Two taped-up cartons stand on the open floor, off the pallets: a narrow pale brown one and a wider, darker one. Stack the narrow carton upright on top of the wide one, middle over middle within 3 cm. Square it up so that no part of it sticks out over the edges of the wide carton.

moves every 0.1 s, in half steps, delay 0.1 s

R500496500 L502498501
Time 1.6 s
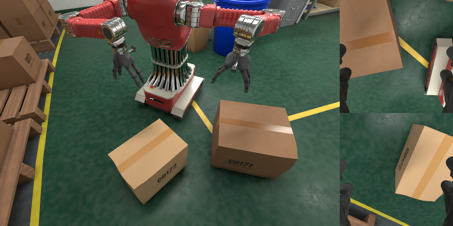C550 R442622403500600500589500454126t518426647i518574647m482574647r482426647e376573451 L562618386500600500411500546126t518574647i518426647m482426647r482574647e613577449

L501498503497502501500
R499496502500502500500 L501500503494506504500
R495496502499504497500 L504506504488510505500
R489496499500506496500 L511516505483514507500e509524545
R483498498500508496500 L515528505479518510500e512534564
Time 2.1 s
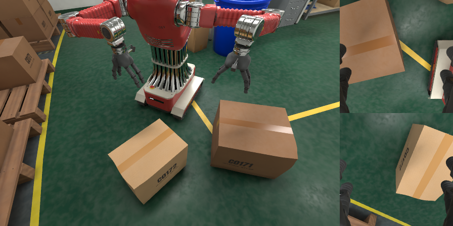C550 R441621403502600500587499452126t518426647i518574647m482574647r482426647e375573452 L563620387497600492415501552126t518574647i518426647m482426647r482574647e614579455

R479498498500510496500 L518538504477520511500
R472500497498510495500 L516544504473522509500
R470502496499510493500 L515548501471524508500
R466504496501510494500 L513552496470524507500
R466504496500510496500 L509552491470524507500
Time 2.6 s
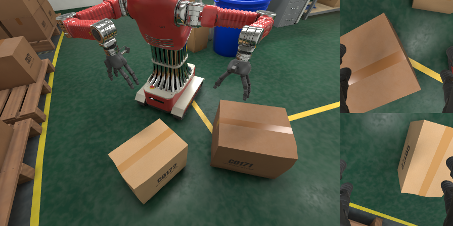C550 R434622402507600500583494444126t518426647i518574647m482574647r482426647e369576456 L567632386485595471427509567126t518574647i518426647m482426647r482574647e615588474

R464508495498512495500 L506556487470524505500
R463510497499512493500 L504556482470524503500
R461514498499512493500 L500556478469522500500e493520532
R457516496499514493500e479512514 L496558473469522500500e493522523
R457520496499514493500e483506512 L491560469470524498500e494526508
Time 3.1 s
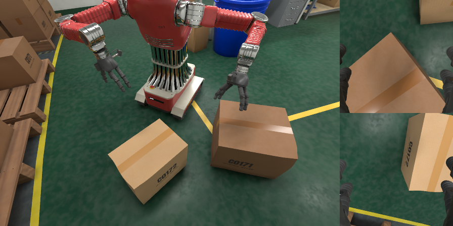C550 R423626401513599498575489435126t518426647i518574647m482574647r482426647e362579462 L567648380475584451442528577126t518574647i518426647m482426647r482574647e613594484

R454520497499514493500e473518527 L487560464470522496500e494528495
R452524498499514493500 L480560459470522492500
R450530497499516493500 L475562452470522489500
R448534496499516493500 L470564445471522487500
R443538498499516493500 L463562441472520484500
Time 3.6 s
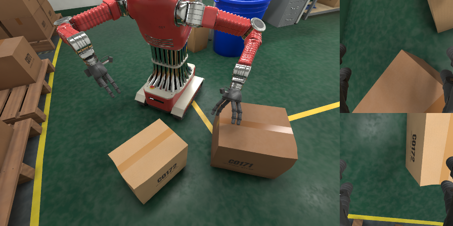C550 R411634399519598496565484425126t518426647i518574647m482574647r482426647e354585470 L561665367469570436462552576126t518574647i518426647m482426647r482574647e612603478

R443540498497518492500 L458560436476520481500
R440544499497518492500 L452560431478520478500
R443544498499518493500 L448554429481518475500
R443546498498518495500 L444552429484516474500
R445546499496516494500e482520531 L441546430489514472500
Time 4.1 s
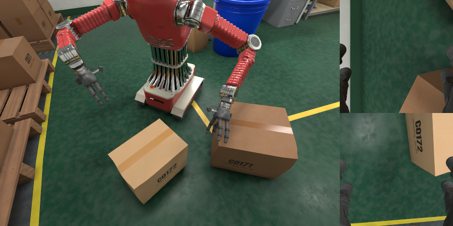C550 R396646398524597491551479416126t518426647i518574647m482574647r482426647e349593479 L548681349471564429488571569126t518574647i518426647m482426647r482574647e604619460

R444548501496516494500 L439544429493514470500
R444550501497516492500 L437538430495514466500
R446548500497516492500 L437534435497514465500
R444548501498516495500 L436532436502514465500
R448546501498514495500 L438528440506512465500
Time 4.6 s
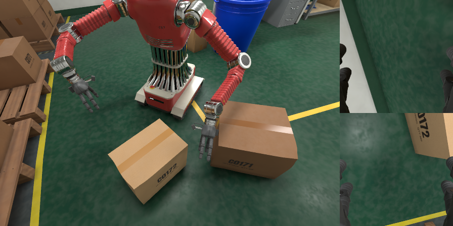C550 R381660398529595485536475410126t518426647i518574647m482574647r482426647e345599487 L531692332481569430519573566126t518574647i518426647m482426647r482574647e587632439

R453542501496514494500 L439522447508512466500
R454540502496514496500 L439520452511512465500
R456538503497512496500 L445518459513512466500
R457534501497512496500 L445514463514512467500
R461534503496510496500 L447512467515512470500
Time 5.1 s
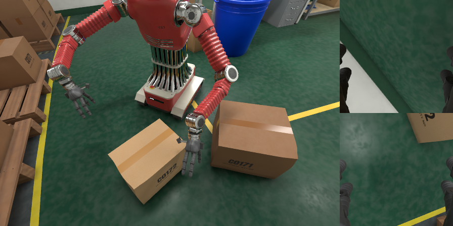C550 R368672398531593479523471407126t518426647i518574647m482574647r482426647e345604491 L515699318499580440550553569126t518574647i518426647m482426647r482574647e566636421

R462532504496510496500e500510509 L450510470517512471500
R463530502497510496500 L452508476520510470500
R466524501497510496500 L455506482522510471500
R468526502497510496500 L456506485522512471500
R470522503497508496500 L462504490521510472500
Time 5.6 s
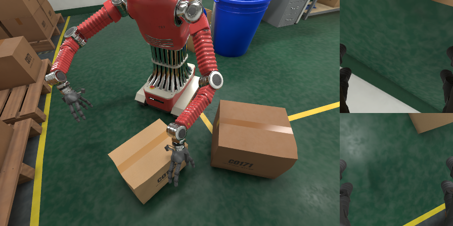C550 R359680398533591474515468406126t518426647i518574647m482574647r482426647e345607493 L505702313514587453566527570126t518574647i518426647m482426647r482574647e542633407

R475516501497508496500 L463500493522510473500
R481514502497506496500 L471498499521508477500
R487508500496506498500 L481496502518508482500
R490502502498504499500 L487498504513506487500
L494496504508502493500
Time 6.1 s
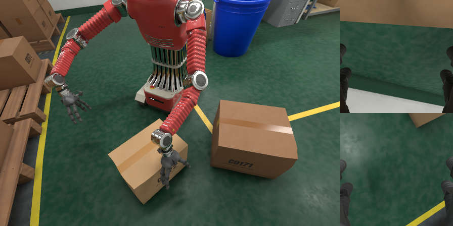C550 R354683398534589470509465407126t518426647i518574647m482574647r482426647e346610494 L498703313528590467574502567126t518574647i518426647m482426647r482574647e522626401

hold
L499496502501500498500
L499498502
hold
hold
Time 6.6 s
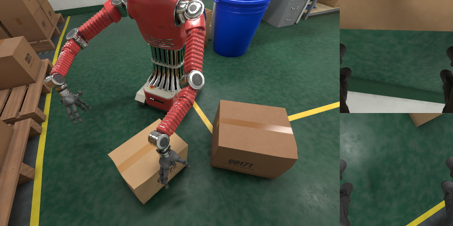C550 R354683398534589470509466407126t518426647i518574647m482574647r482426647e346610494 L498703313529590468574499567126t518574647i518426647m482426647r482574647e520625400

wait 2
R502494501 L502494501
hold
L499494502
L499496502
hold
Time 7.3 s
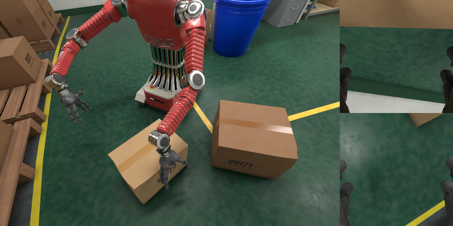C550 R355683398534589470509466407126t518426647i518574647m482574647r482426647e346610495 L498703313529590468574500567126t518574647i518426647m482426647r482574647e521626400

hold
L493496510
L484498519
L478498525
L478496525
L478496522500502500500
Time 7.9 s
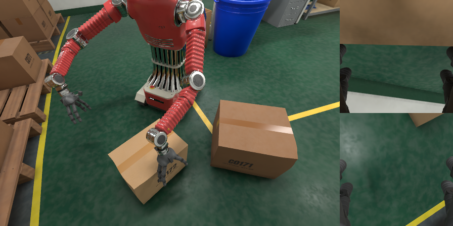C550 R355683398534589470509466407126t518426647i518574647m482574647r482426647e346610495 L494703318529590468574500567126t518574647i518426647m482426647r482574647e522628402

L478498518500504500500
L472498515499506502500
L462498517499508502500
L457498519500510500500
L457498519500512500500i500498499
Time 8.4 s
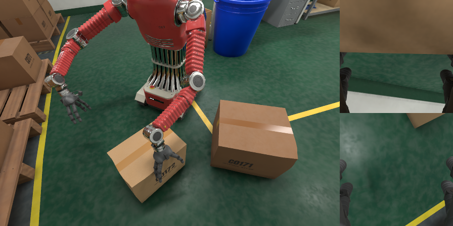C550 R355683398534589470509466407126t518426647i518574647m482574647r482426647e346610495 L489703320528590466577500564126t518574646i518428647m482426647r482574647e521630403

L453500521500514500500i500497499
L451500522500514500500
L446500527500516500500
L445500529498518499500
L441500533499518497500t501500500i500497498
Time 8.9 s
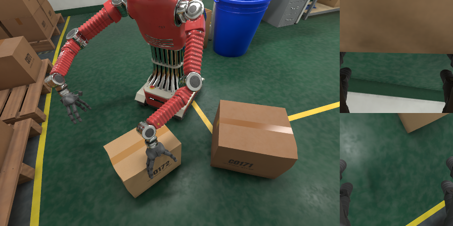C550 R355683398534589470509466407126t518426647i518574647m482574647r482426647e346610495 L478702324525589463582501557126t518574647i518427647m482426647r482574647e518631405

L437500536499520497500
L433500540498520499500
L434500543498520499500e487510509
L429500547500522500500
L428500549500522500500
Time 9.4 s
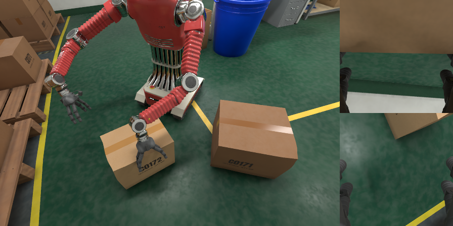C550 R355683398534589470509466406126t518426647i518574647m482574647r482426647e346610495 L463702332520589459589501545126t519574647i518427646m482426647r482574647e514633407

L431500553499522497500
L433500554499522497500i500497499
L434500556498522499500
L437500558498522499500
L438502561498522499500
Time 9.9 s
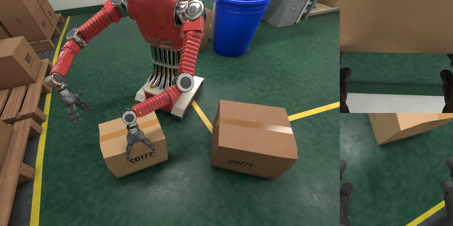C550 R355683398534589470509466407126t518426647i518574647m482574647r482426647e346610495 L447702343515588455595501532126t519574647i518425646m482426647r482574647e509636410

L440502562498522499500
L443502565501524498500i500499500
L442502567501524498500
L447502565498522499500
L451504567499522497500
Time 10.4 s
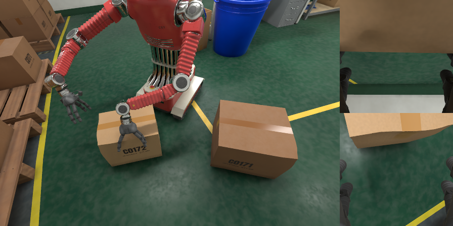C550 R355683398534589470509466406126t518426647i518574647m482574647r482426647e346610495 L434702356507587452599501517126t519574646i518425646m482426647r482574647e505638415

L460502558499518497500t500499500i500500499e489508513
L470504546499516497500i500500499e494504508
L482502531i500500499
Li500498500
hold
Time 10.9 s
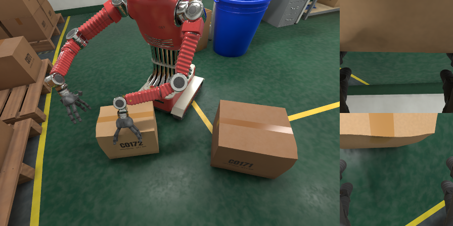C550 R355683398534589470509466407126t518426647i518574647m482574647r482426647e346610495 L428702363505587451599501511126t518573646i518428647m482426647r482574647e503639416

hold
L496504513i500498499
hold
Lt500501501
L498504499
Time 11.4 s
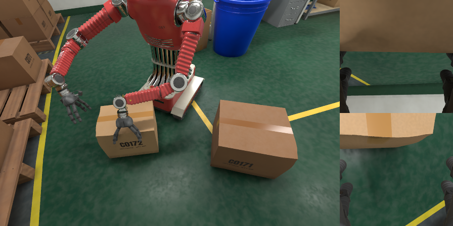C550 R355683398534589470509466407126t518426647i518574647m482574647r482426647e346610495 L428702364504587451599501510126t518574647i518427647m482426647r482574647e503639416

L500502487
R500498500 L504500466498504499500t500499500i500498499
R500498500497500501500 L510496449496504500500
R498508499 L526484457488512501500t500500499i500501500
R496522498496502503500 L543474477483522503500
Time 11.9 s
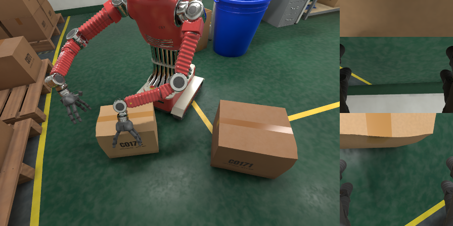C550 R354684398533589469509465407126t518426647i518574647m482574647r482426647e346610495 L430701355502585448600501505126t518574647i518425646m482426647r482574647e505638414

R497530496496502504500 L558466500479528503500
R498532499496500504500 L567460518479530503500
R499530502496500504500 L569458532479532501500
R503528504496500504500 L569460537479532498500
R504528506 L571460545479532496500e615482497
